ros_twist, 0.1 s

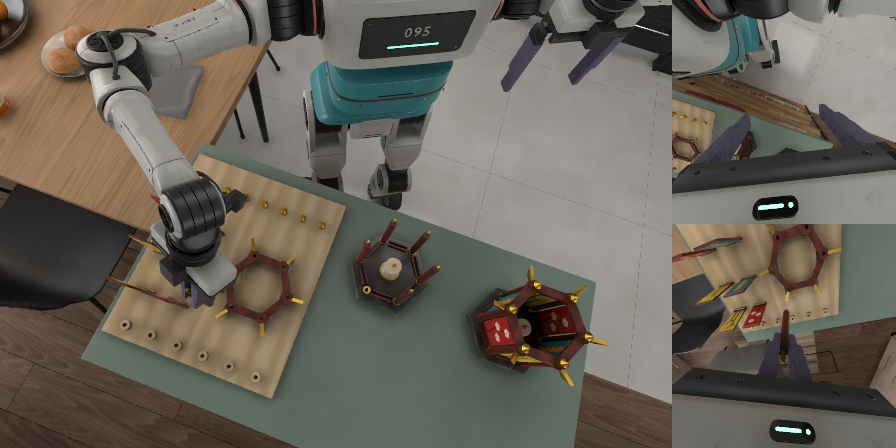R 537 -450 1089, 21 -28 -94, 79 61 0, 15. L 241 236 1183, 0 0 -100, 0 100 0, 128. Base. Camera 674 -260 1772, -32 10 -94, 16 99 5

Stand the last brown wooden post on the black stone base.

right_twist: {linear: {x: 0.004, y: 0.242, z: -0.045}, angular: {x: 0.00, y: 0.00, z: 0.00}}
right_gripper: {position: 0.000}
left_twist: {linear: {x: 0.000, y: 0.000, z: 0.000}, angular: {x: 0.00, y: 0.00, z: 0.00}}
left_gripper: {position: 0.128}
cmd_vel: {linear: {x: 0.000, y: 0.000}, angular: {z: 0.00}}
